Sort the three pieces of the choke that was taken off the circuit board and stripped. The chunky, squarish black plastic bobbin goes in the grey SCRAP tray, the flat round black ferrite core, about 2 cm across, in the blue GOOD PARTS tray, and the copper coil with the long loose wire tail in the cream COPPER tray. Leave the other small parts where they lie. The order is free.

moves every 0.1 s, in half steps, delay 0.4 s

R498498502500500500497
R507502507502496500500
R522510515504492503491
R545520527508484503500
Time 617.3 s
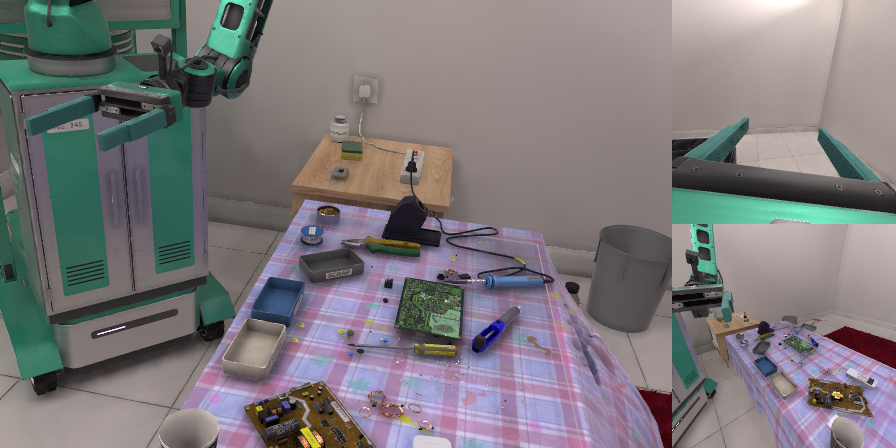C527 R412579451456507410411505544128e473499565

R565532538511478506494
R578538546513472506500
R587544551515468508493
R591546556517466509500
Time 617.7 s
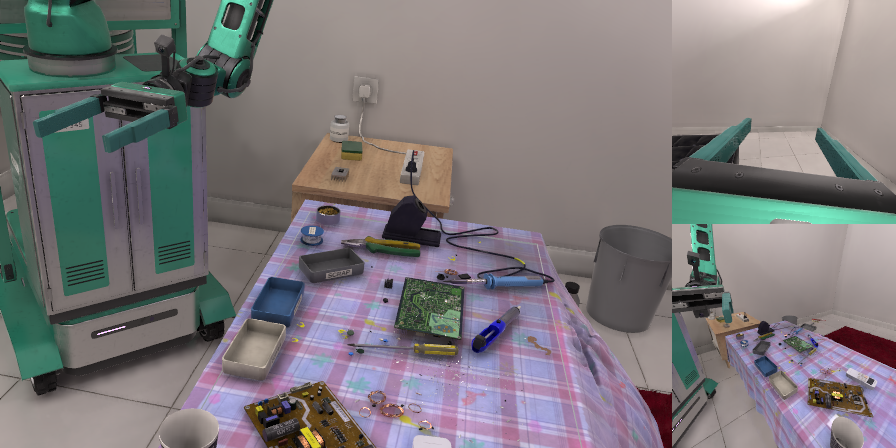C527 R417581453461509408408502539119e473499569

R594548558517466507494
R593546556517468507500
R593546556517466507493
R592546558517466507500
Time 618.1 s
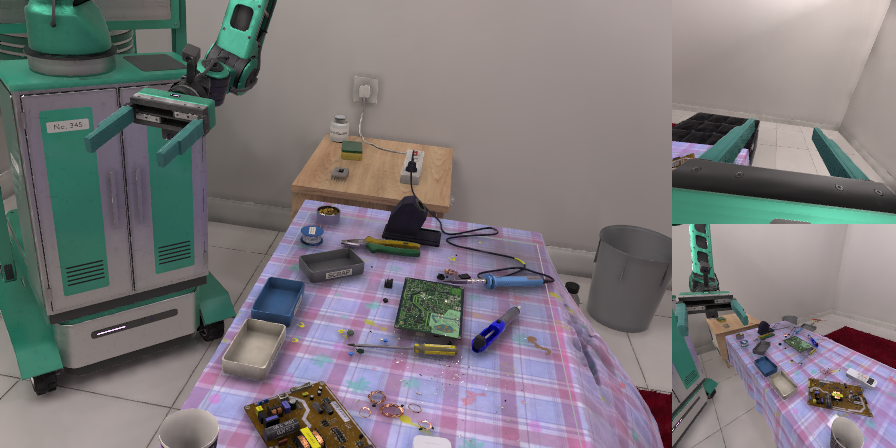C527 R432589462478516404403495522106e473500577

R590546558517466507493
R592548558517466509500
R590548558517466509494
R590546560517466507500
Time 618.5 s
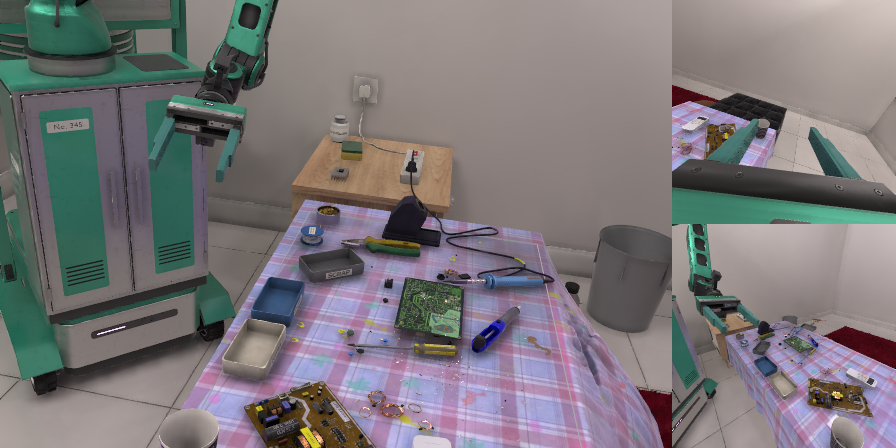C527 R453600474502528404401488495093e473499589

R592546562517466507493
R590546560517468507500
R590548562517466507495
R592546562517468507500
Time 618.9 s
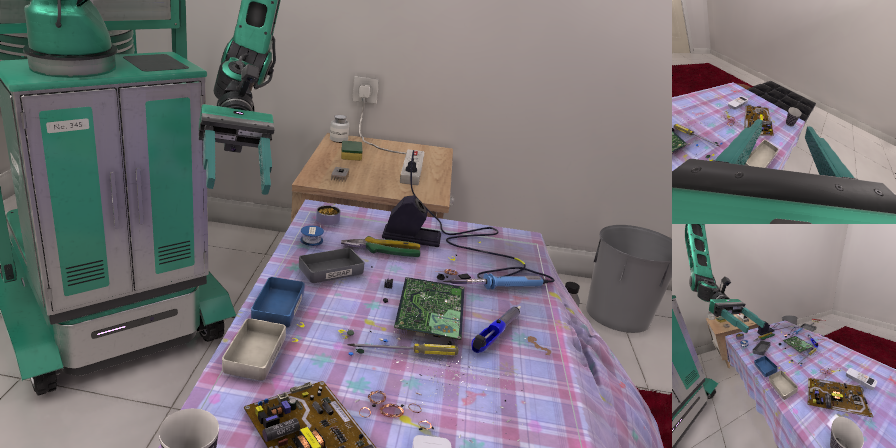C527 R473610486522540411406485470080e471497592

R588546562515470506494
R590550564515470506500
R588554564515470506494
R584558563517470507500
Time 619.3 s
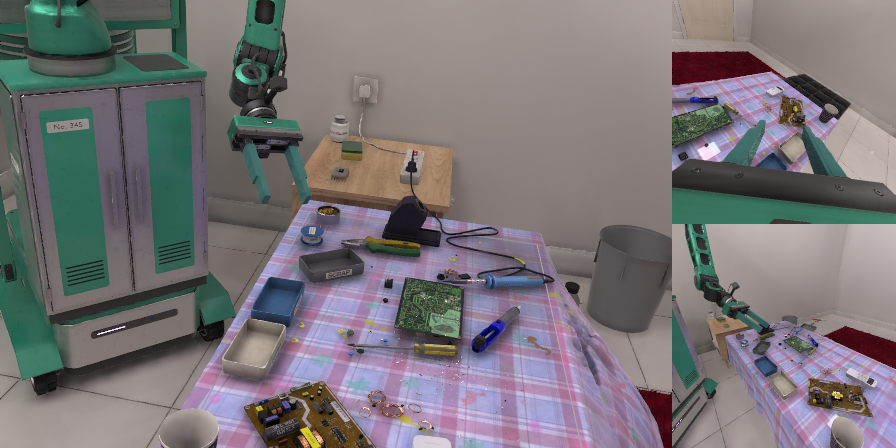C527 R489619496537550421415485450068e471494591

R580562560517468509493
R573564555517466509500
R567566552519466509493
R556564547519466507500
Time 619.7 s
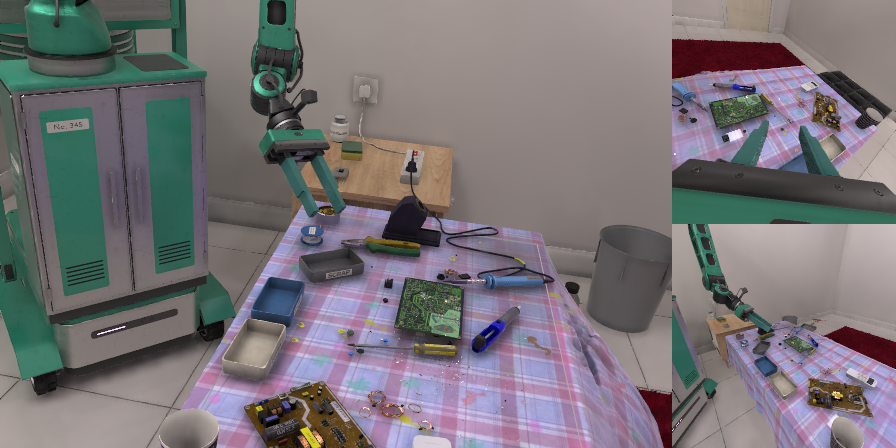C527 R510631510550560438429487431056e471493586

R548566544519466509496
R535562534517468509500
R522552526515472506500e513544441
R510534514512480504500e512540463
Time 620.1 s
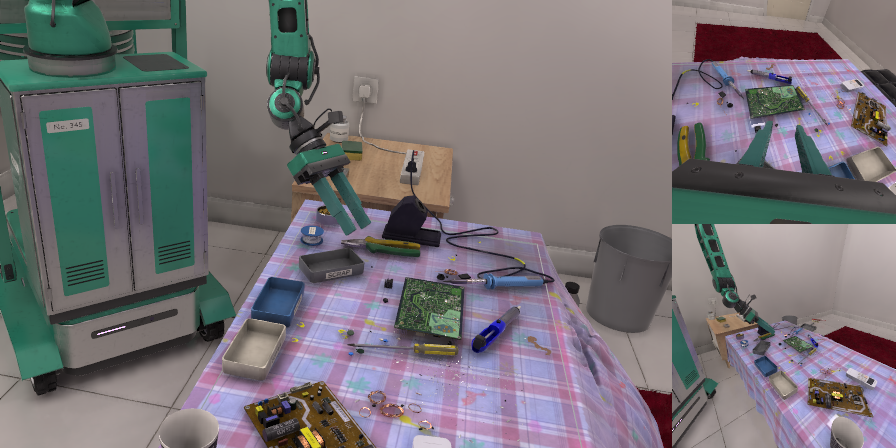C527 R525644520558569457447492415042e472496576

R503514509
hold
R498500502502500500500
hold
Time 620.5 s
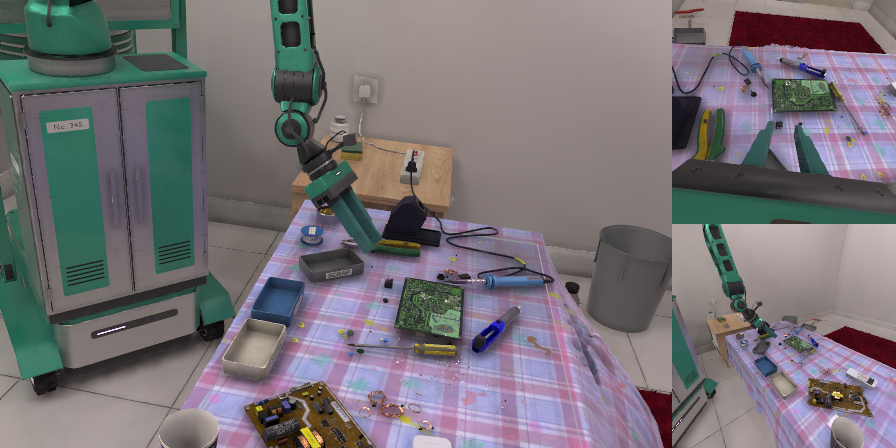C527 R531655526561574474463498407038e473500568

hold
R506504499e509528497
R519516493e514546512
R536532491e522568528
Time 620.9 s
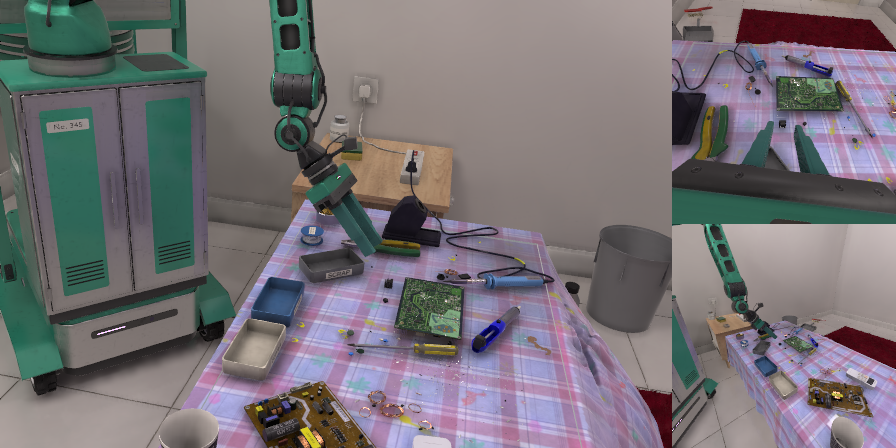C527 R531656526562575477465500406038e474502567

R546544487e525588536
R544548488e523594538
R529546492e517586519
R515542496e512570498
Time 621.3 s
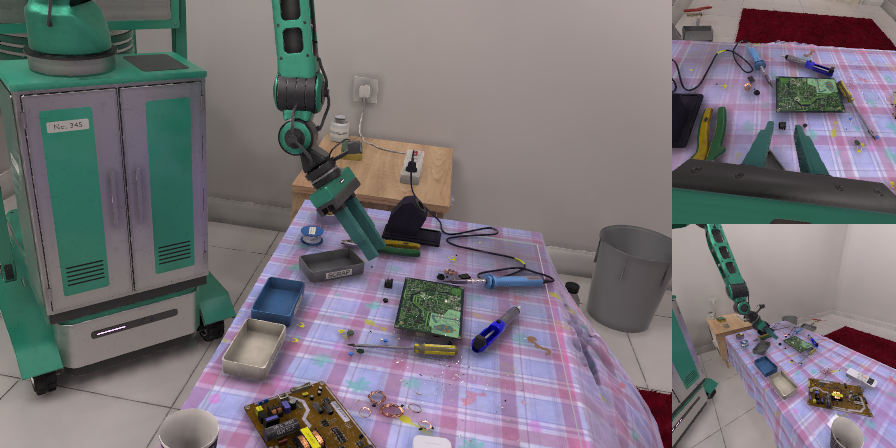C527 R534659524561576477465500406038e476507571

R504536499
R500524500
R500508500
hold
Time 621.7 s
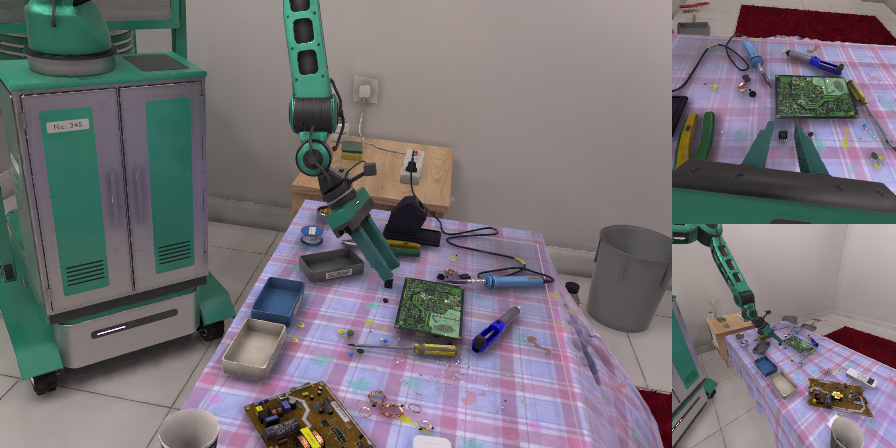C527 R541669522561576477465500406038e479520578

R498498502500500500462
hold
hold
hold
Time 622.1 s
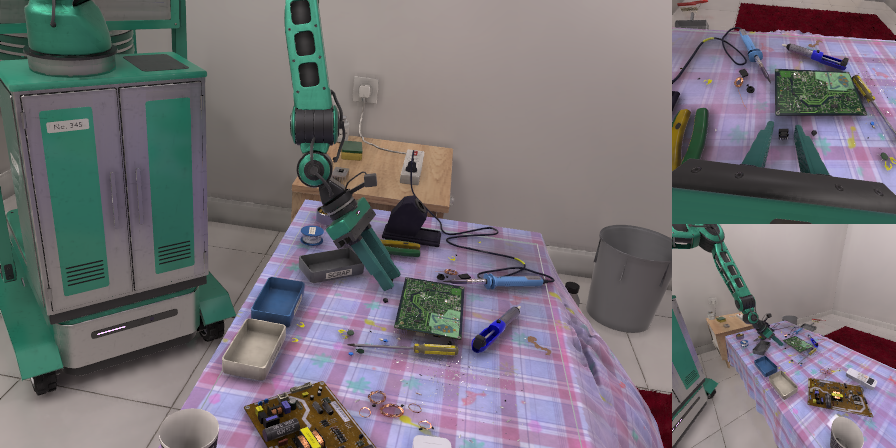C527 R542673522561575477465500406038e479524577

hold
R500498500
hold
hold
hold
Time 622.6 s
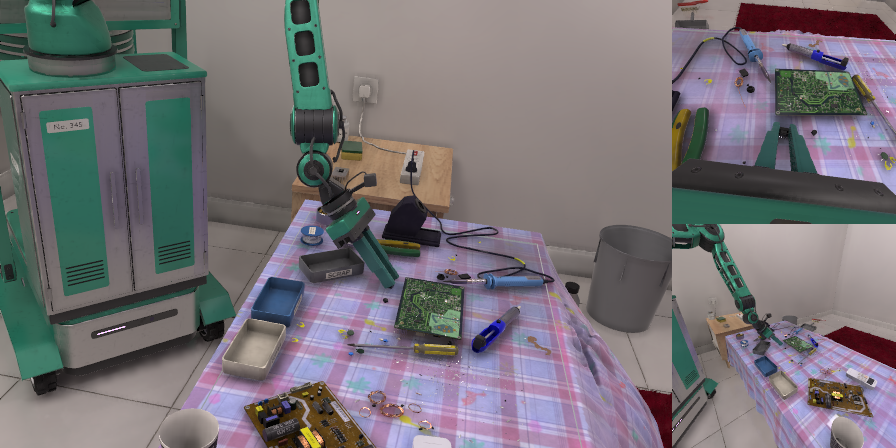C527 R542673522561576477465500406017e479524577

hold
hold
R498496502
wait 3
R498482502500504500500
R496466501500508500500
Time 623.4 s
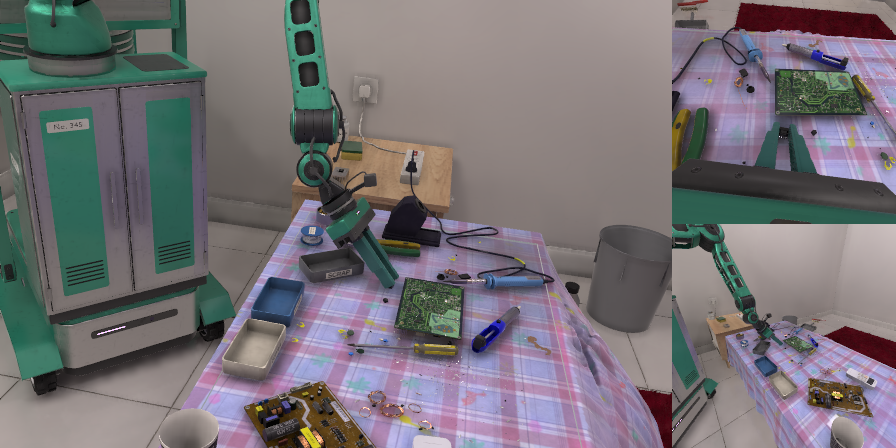C527 R541672522561576477465500406017e479523577

R489444504500512502500
R479432507502518502500
R461434515502524502500
R442450522501526504500
R425474531499524504500
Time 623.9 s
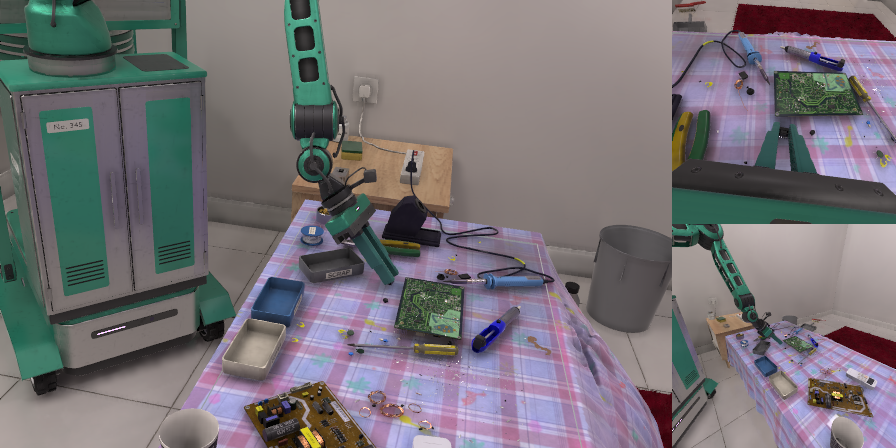C527 R541668522561576475462500408017e478517579

R412492535500524502500
R414510534500522502500
R421518531500522502500
R440522525499518504500
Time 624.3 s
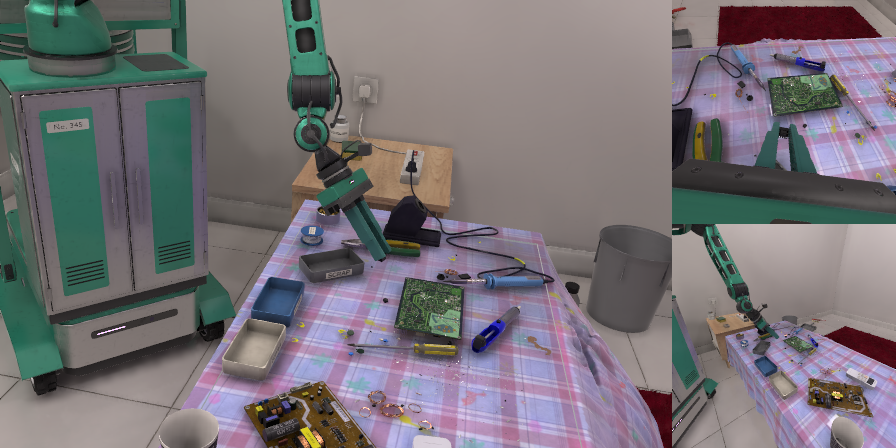C527 R532657526554577467448501415017e475505587

R457520518500512502500
R478512509500506502500
R491504503
hold
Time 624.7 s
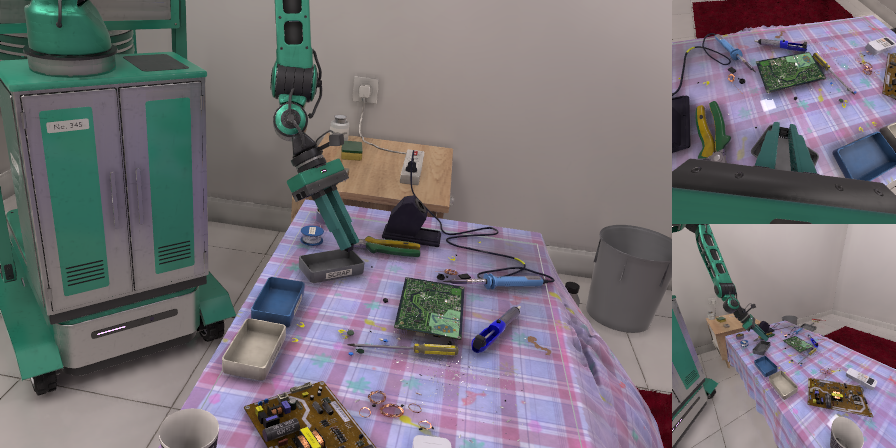C527 R515659532548578460436500424017e474506596

hold
R500510498
R501524496
R501536496
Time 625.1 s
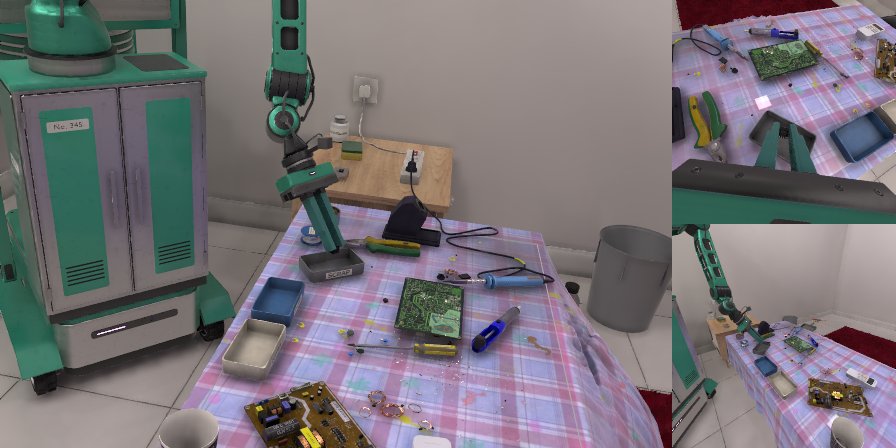C527 R511661534545579458433500426017e474508598

R500538500
R500534500
R500526502500500498510
R498512502
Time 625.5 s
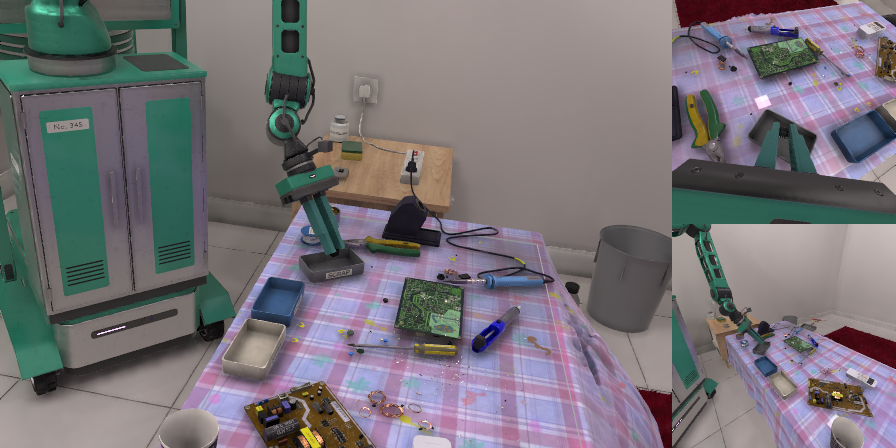C527 R512665533545579458433500426017e475512598

R498504502500500500500
hold
hold
hold
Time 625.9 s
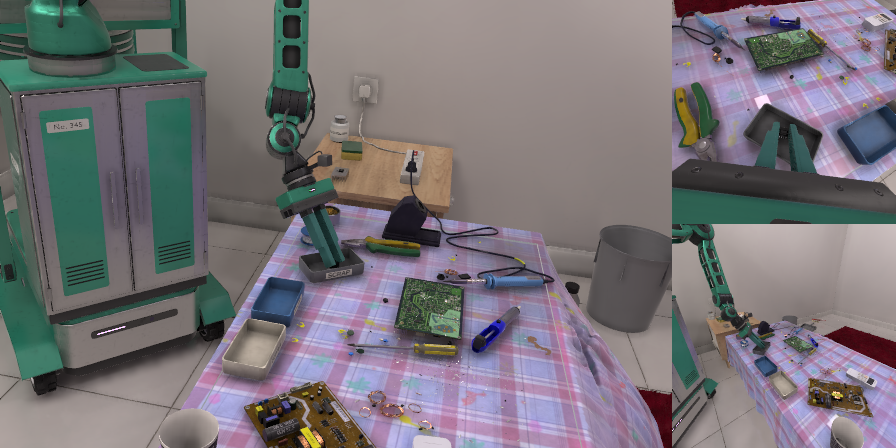C527 R512671533546578458433500426017e476518597

hold
hold
R502482502500496500500
R506464503500490498500
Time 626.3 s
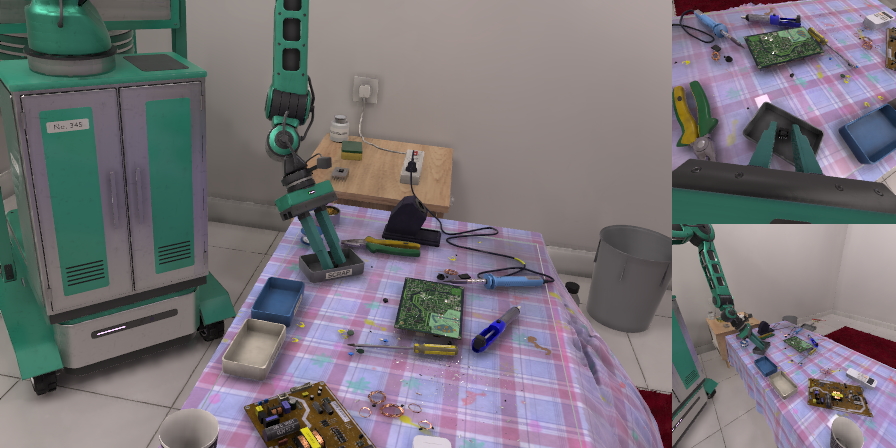C527 R512671533546579458433500426027e477518597

R521442505498480498500
R539434508498474498503
R567438512499470496500
R587452513499468496500
R599472515499470496500
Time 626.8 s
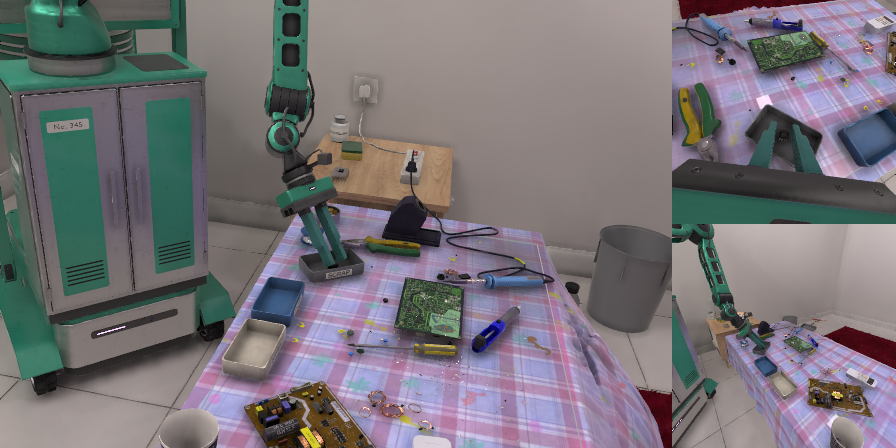C527 R513667533548578461436500423027e475512596

R605484514501474496500
R607496514500476498500
R605500516500478498503
R607506516499476496500
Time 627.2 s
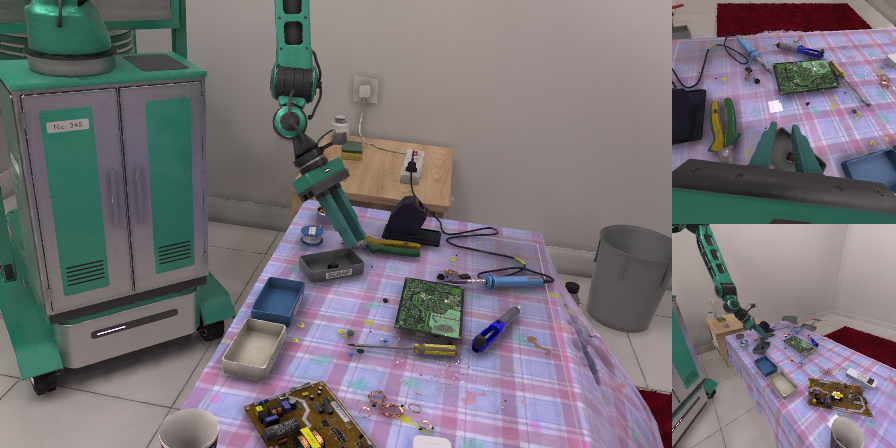C527 R527656535557577470454500411030e474504591

R605510514499476496500e519578493
R597514512499474496500e518600517
R588516517501474496503e517612523
R567518512501478496500e513604508
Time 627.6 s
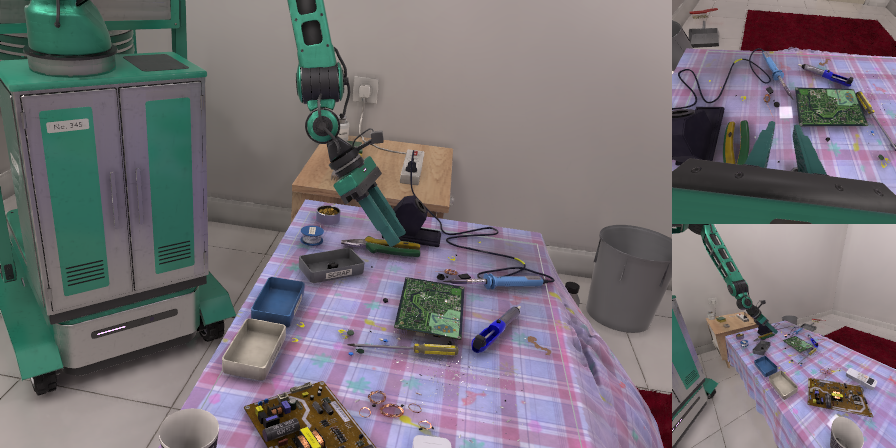C527 R549655538562576480469500405033e476509587

R547516511500482498500e509588497
R523508505498490498500e506558489
Re504536484
hold
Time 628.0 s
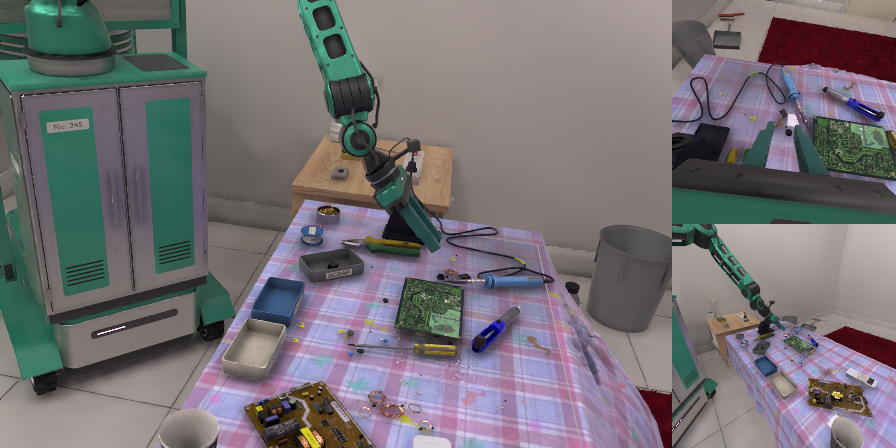C527 R569659540567574491487500401036e478526593

hold
hold
R506512499
R514528498
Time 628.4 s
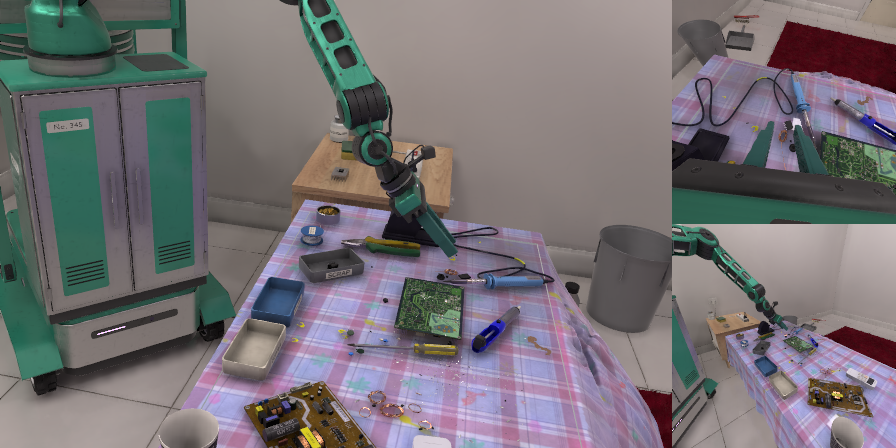C527 R574661541568573495493500400036e479530594

R516542498
R514544500
R508540499
R504530501
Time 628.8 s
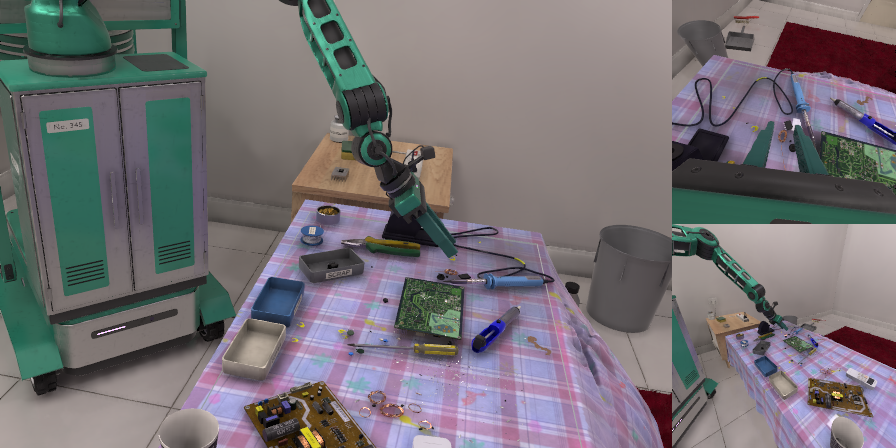C527 R574661541568573495493500400036e479531593

R502514500
hold
hold
R500496502500500500464
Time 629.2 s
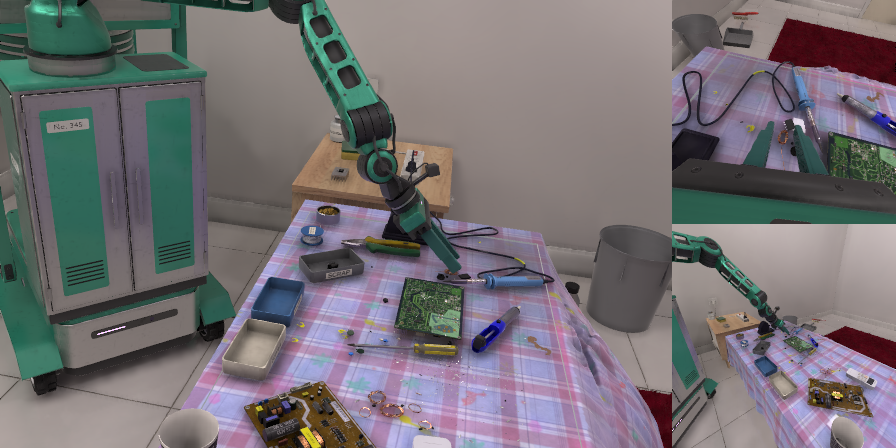C527 R577671540568573495493500400036e479541590

hold
hold
hold
hold
hold
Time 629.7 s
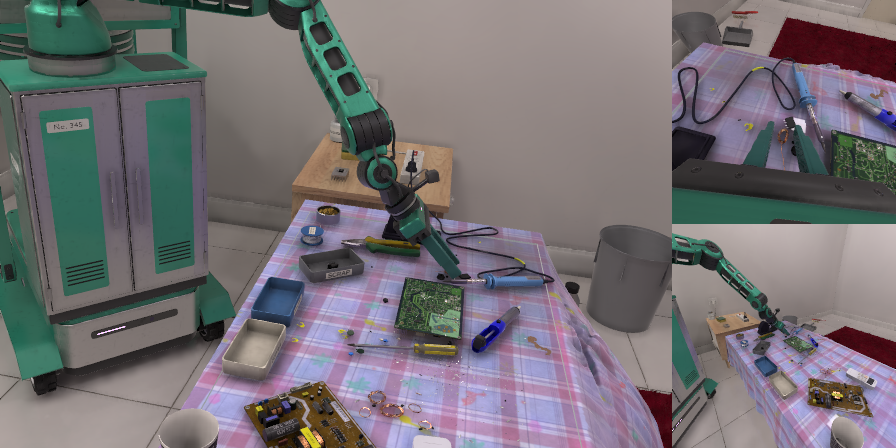C527 R578673540568573495493500400036e479542590

hold
hold
R496478497500506500500
R493460493500516500500
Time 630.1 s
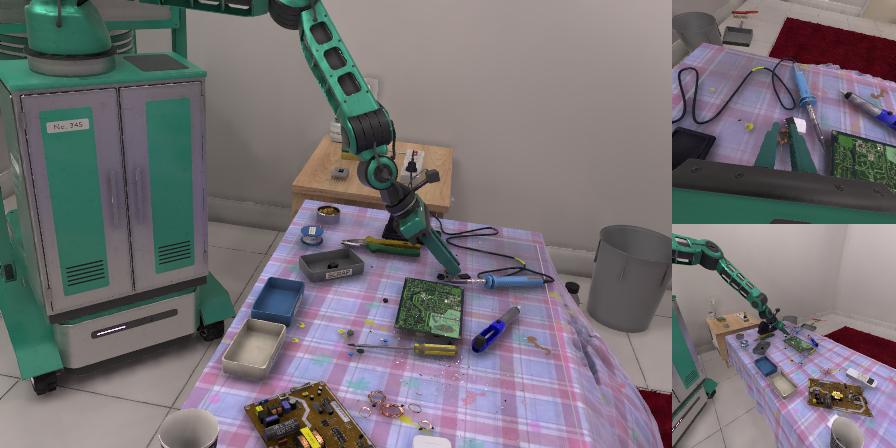C527 R578673540568573495493500400019e479542590

R482440483502528500500
R468436469500536502500
R452440453500538502500
R438456442500540502500
R422470426500540500500
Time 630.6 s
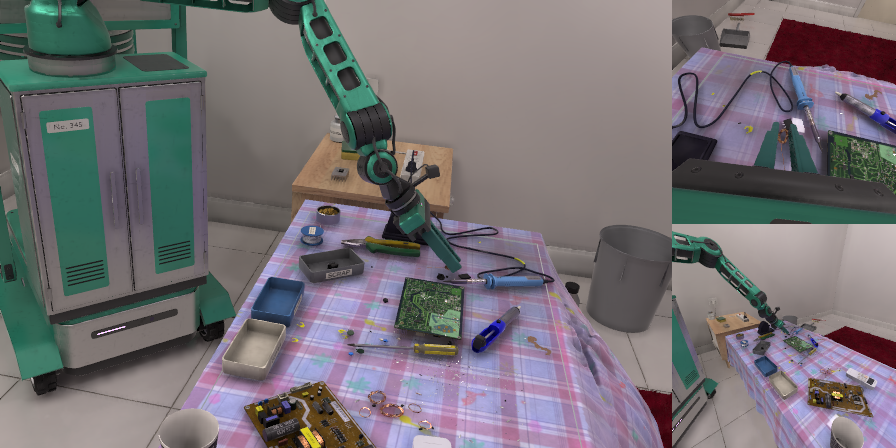C527 R577668540567573491486500401019e479535593

R414482423500538502500
R407492415500538502500
R407496417500538502500
R405498415500538502500
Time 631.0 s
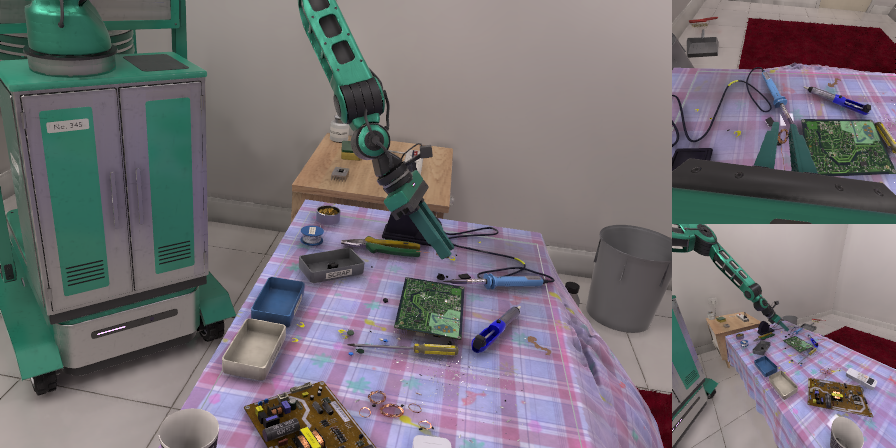C527 R567657529562574474460501408019e477523597

R405498415500538502500
R405498415502538502500
R407498419502538502500
R407498417500538502500
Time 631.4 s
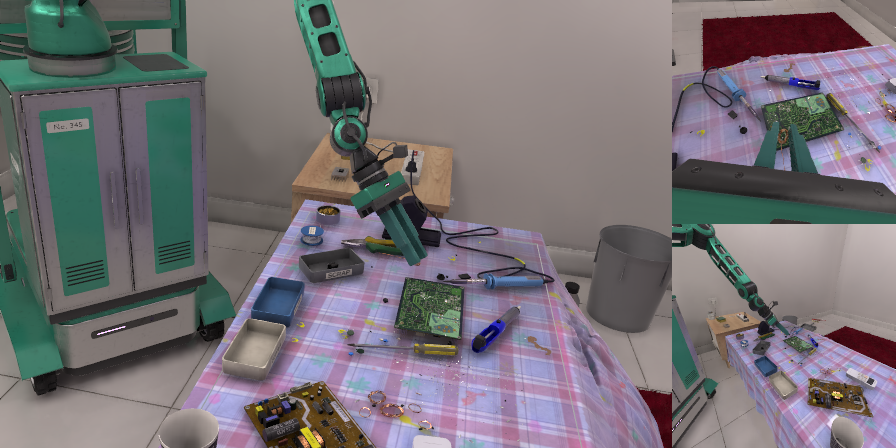C527 R548656512553574459437501422019e477518594

R407498419500538500500
R405500419500538502500
R405498419500538502500
R405498419500536502500
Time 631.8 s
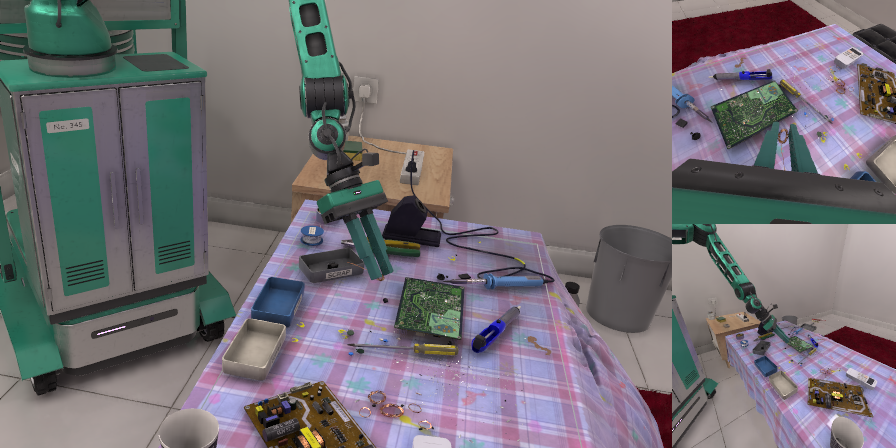C527 R531656497541576449421501439019e477516589

R403498419500534500500
R406502423502532500500
R406506423502532502500
R410510426500534502500
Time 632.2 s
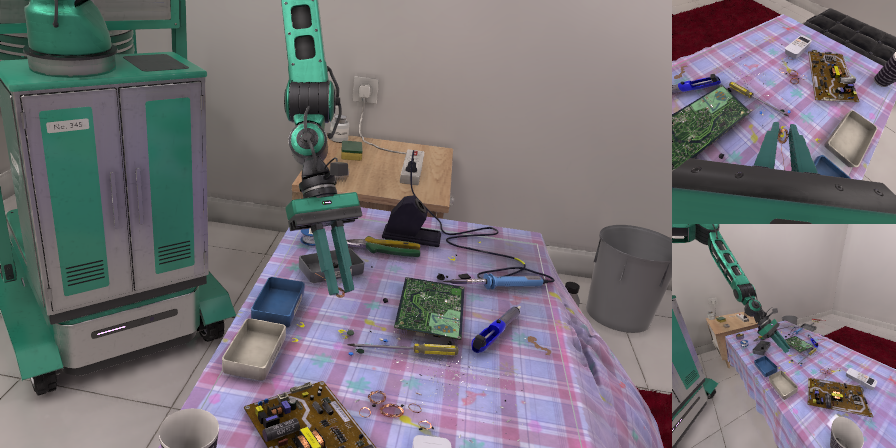C527 R512656481526576440408501462019e478516581

R415516431500536502500
R433520448500534502500
R455518465500528502500
R476510484500516500500
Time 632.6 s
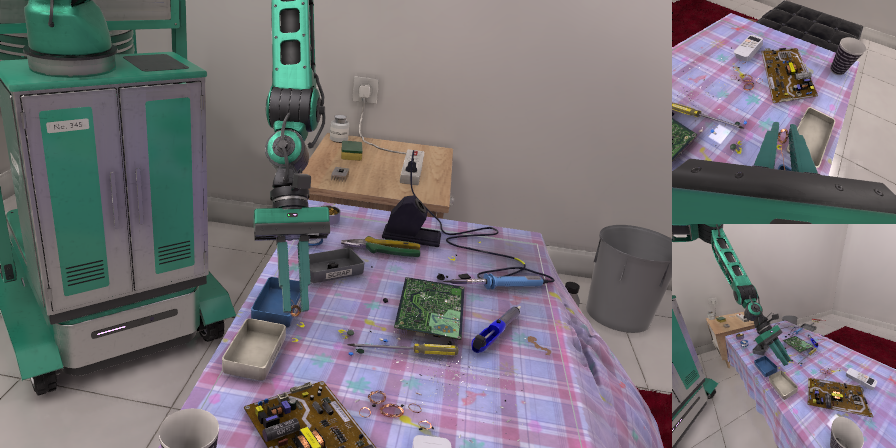C527 R490657463509577436401501487019e477517566

R491502495
hold
hold
R498508498
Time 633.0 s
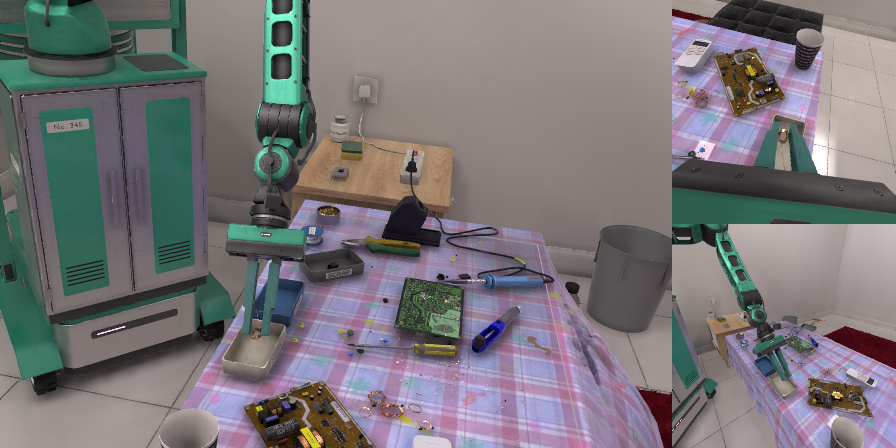C527 R477661453494577436400500509019e477521558

R497522495
R497536495
R496538497
R498532500
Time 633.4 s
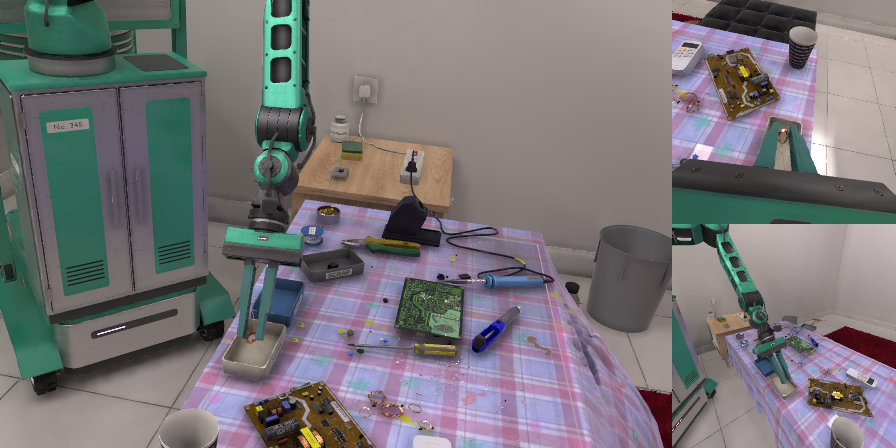C527 R477662452494577436401500510019e477522557

R500524502500500500510
R500512502500500500508
hold
hold
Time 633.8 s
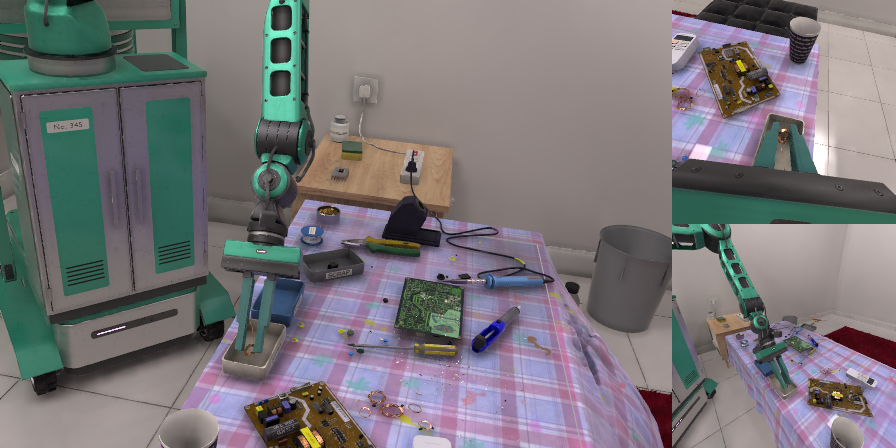C527 R477668451493577436401500510019e477527556

hold
hold
hold
hold
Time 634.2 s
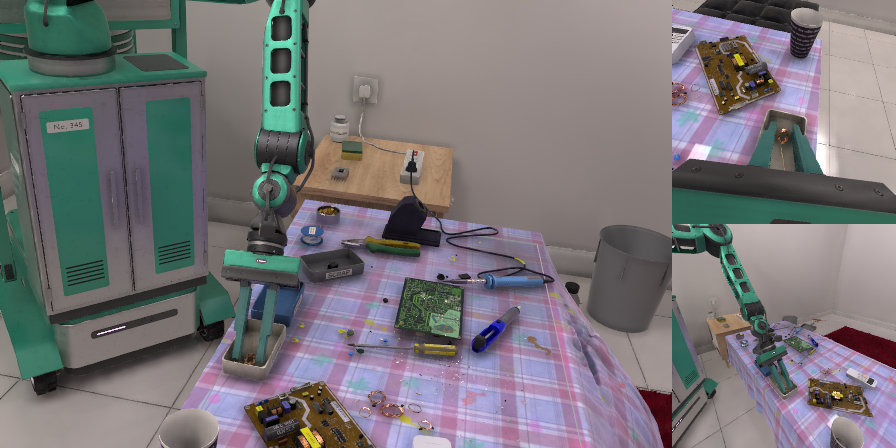C527 R477672451493577436401500510029e477530555

hold
R502480502500492500500
R507460505498482500500
R518442513498472498500
R529438523500466498500e501470520
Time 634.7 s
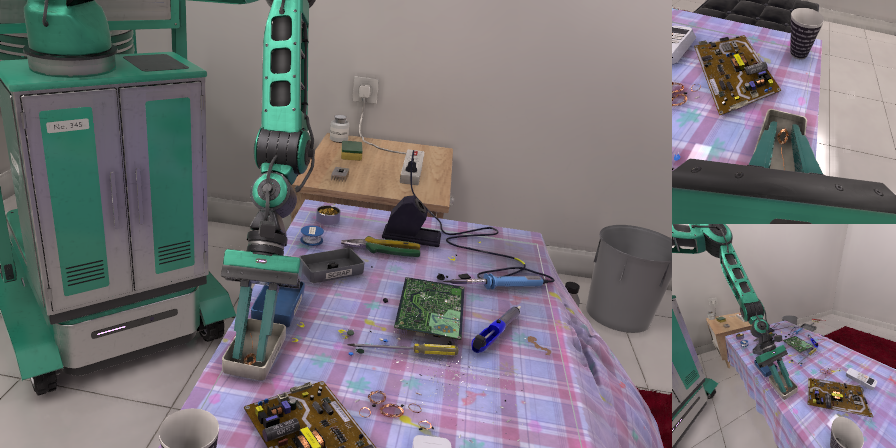C527 R477672451493577436401500510027e477530555

R541442534498462500500e500474526
R555454549498460500500e502482529
R570470561498460498500e502490531
R577480570500462498503e503500533
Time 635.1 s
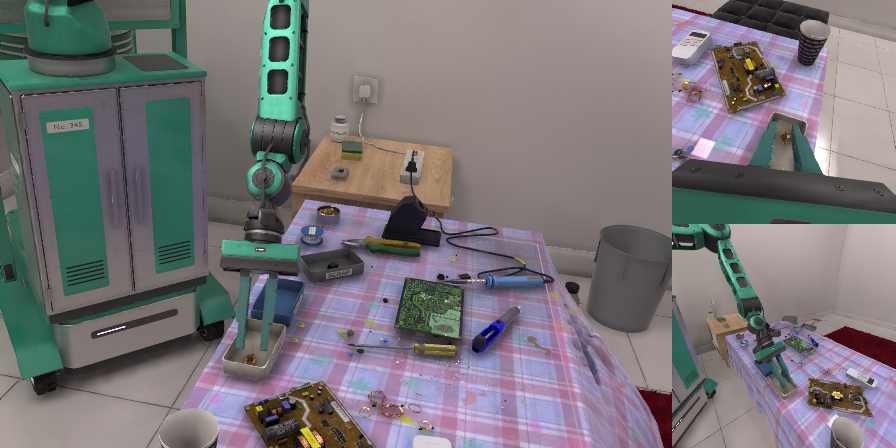C527 R479664453503576436400500496027e477522560

R584490577500462498500e503508533
R586494577498462500500e504512531
R583498579498462500500e504516525
R585498581498460498500e503516523
